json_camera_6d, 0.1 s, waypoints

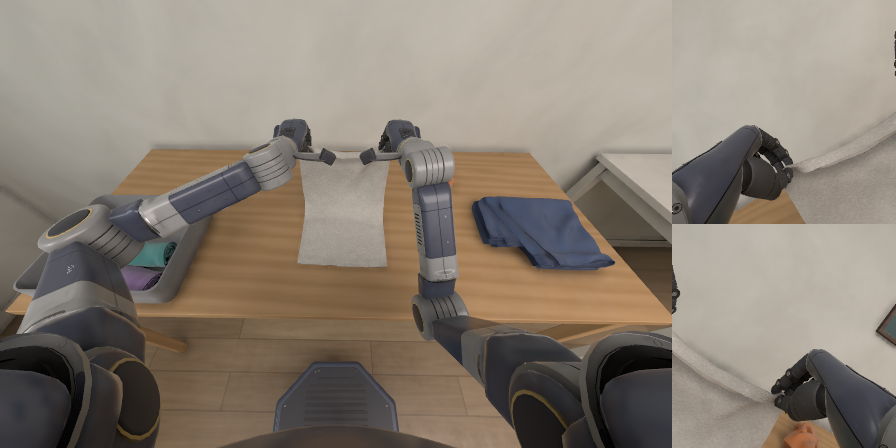R 133 -205 609, -9 4 100, 3 -100 5, 0, tips 13 40 125, 25 50 126, 4 53 126, -13 47 122, -28 49 110. L -81 -207 610, 11 4 99, -1 100 -4, 0, tips 16 -44 122, 22 -60 126, 4 -56 125, -12 -52 121, -27 -54 109. Base. Head 0 52. Camera 1423, 0 -62 -79
{"right": {"position": [0.133, -0.205, 0.609], "rotation": [-0.995, -0.034, -0.089, 0.030, -0.999, 0.045], "gripper": 0.000, "thumb": [0.013, 0.040, 0.125], "index": [0.025, 0.050, 0.126], "middle": [0.004, 0.053, 0.126], "ring": [-0.013, 0.047, 0.122], "little": [-0.028, 0.049, 0.110]}, "left": {"position": [-0.081, -0.207, 0.610], "rotation": [0.993, 0.003, -0.114, -0.008, 0.999, -0.041], "gripper": 0.000, "thumb": [0.016, -0.044, 0.122], "index": [0.022, -0.060, 0.126], "middle": [0.004, -0.056, 0.125], "ring": [-0.012, -0.052, 0.121], "little": [-0.027, -0.054, 0.109]}, "base": [0.000, 0.000, 0.000], "head": [-0.002, 0.902]}

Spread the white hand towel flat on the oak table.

{"right": {"position": [0.133, -0.206, 0.609], "rotation": [-0.995, -0.032, -0.095, 0.029, -0.999, 0.030], "gripper": 0.000, "thumb": [0.018, 0.070, 0.111], "index": [0.019, 0.035, 0.118], "middle": [0.005, 0.043, 0.121], "ring": [-0.013, 0.047, 0.122], "little": [-0.028, 0.049, 0.110]}, "left": {"position": [-0.082, -0.208, 0.610], "rotation": [0.993, 0.004, -0.117, -0.009, 0.999, -0.038], "gripper": 0.000, "thumb": [0.018, -0.064, 0.112], "index": [0.020, -0.043, 0.119], "middle": [0.005, -0.049, 0.122], "ring": [-0.012, -0.052, 0.121], "little": [-0.027, -0.054, 0.109]}, "base": [0.000, -0.001, -0.001], "head": [0.000, 0.902]}
